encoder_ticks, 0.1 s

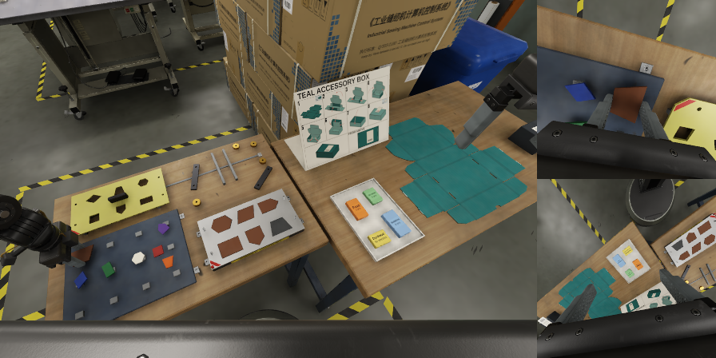R joints -14 141 27 128 -58 39 158, 383 -362 484, 0 0 -100, 0 100 0, 110. L joints 63 73 -108 87 -46 -6 39, 354 579 21, 0 0 -100, 90 43 0, 47. Torso joints 866. Base. Head 0 54. Camera 123 0 744, 58 0 -81, 0 -100 0
1888,3649,2351,3501,1390,2492,3849,110,2767,2874,816,3042,1526,1982,2495,47,866,0,0,2048,2047,2667

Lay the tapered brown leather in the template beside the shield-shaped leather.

1889,3649,2351,3501,1389,2492,3848,110,2794,2888,824,3086,1490,1964,2475,43,866,0,0,2048,2047,2667
